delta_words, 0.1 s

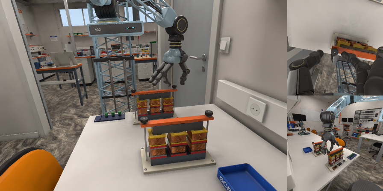R 154 218 794, -2 100 -1, -96 -2 -28, 56, tips 0 -49 176, 30 124 157, 0 30 178, -30 124 157. Camera 430, -2 34 94, 100 6 0

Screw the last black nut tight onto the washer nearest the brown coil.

R up 1 ccw 21 close 14t500512500i500500501m500496500r500500500
